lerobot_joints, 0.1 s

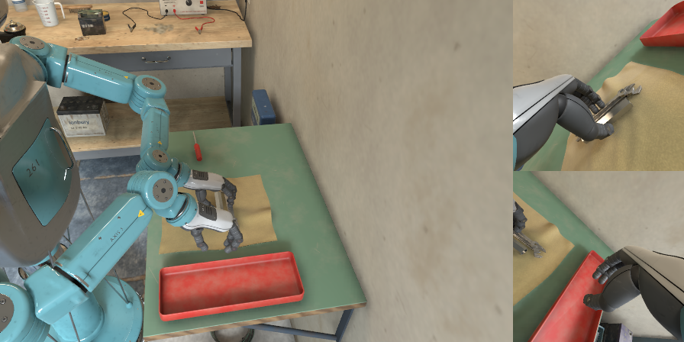R joints 79 45 -70 106 51 -77 51, 553 -193 123, 0 -1 -100, 99 12 0, 33, tips 15 23 124, 21 71 125, 4 71 125. L joints 71 13 -91 95 10 -89 94, 552 18 23, 31 5 -95, -94 -14 -31, 33, tips 15 -22 124, 21 -70 125, 4 -70 125. Torso joints 334. Base. Camera 606 -689 788, 4 74 -67, 100 -3 3
{"right_j1.pos": 78.5, "right_j2.pos": 45.5, "right_j3.pos": -69.9, "right_j4.pos": 106.4, "right_j5.pos": 51.4, "right_j6.pos": -77.1, "right_j7.pos": 51.5, "right_grip.pos": 35, "right_thumb_x.pos": 15.3, "right_thumb_y.pos": 22.6, "right_thumb_z.pos": 124.4, "right_index_x.pos": 21.0, "right_index_y.pos": 70.8, "right_index_z.pos": 125.3, "right_middle_x.pos": 4.2, "right_middle_y.pos": 71.0, "right_middle_z.pos": 125.4, "left_j1.pos": 71.4, "left_j2.pos": 12.9, "left_j3.pos": -90.6, "left_j4.pos": 94.7, "left_j5.pos": 10.3, "left_j6.pos": -88.9, "left_j7.pos": 94.2, "left_grip.pos": 34, "left_thumb_x.pos": 15.4, "left_thumb_y.pos": -21.8, "left_thumb_z.pos": 124.4, "left_index_x.pos": 21.3, "left_index_y.pos": -69.5, "left_index_z.pos": 125.4, "left_middle_x.pos": 3.6, "left_middle_y.pos": -69.7, "left_middle_z.pos": 125.2, "t1.pos": 333.6, "forward.pos": 0.0, "left.pos": 0.0, "turn_left.pos": 0.0}

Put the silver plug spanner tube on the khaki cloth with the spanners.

{"right_j1.pos": 78.6, "right_j2.pos": 45.5, "right_j3.pos": -69.9, "right_j4.pos": 106.3, "right_j5.pos": 51.4, "right_j6.pos": -77.0, "right_j7.pos": 51.4, "right_grip.pos": 35, "right_thumb_x.pos": 15.3, "right_thumb_y.pos": 22.9, "right_thumb_z.pos": 124.9, "right_index_x.pos": 21.0, "right_index_y.pos": 71.1, "right_index_z.pos": 125.2, "right_middle_x.pos": 4.2, "right_middle_y.pos": 70.9, "right_middle_z.pos": 125.3, "left_j1.pos": 71.5, "left_j2.pos": 12.7, "left_j3.pos": -90.4, "left_j4.pos": 93.4, "left_j5.pos": 10.5, "left_j6.pos": -88.0, "left_j7.pos": 93.7, "left_grip.pos": 37, "left_thumb_x.pos": 15.2, "left_thumb_y.pos": -19.3, "left_thumb_z.pos": 124.6, "left_index_x.pos": 21.3, "left_index_y.pos": -69.4, "left_index_z.pos": 125.4, "left_middle_x.pos": 3.7, "left_middle_y.pos": -69.8, "left_middle_z.pos": 125.2, "t1.pos": 333.6, "forward.pos": -0.2, "left.pos": 0.0, "turn_left.pos": 0.0}
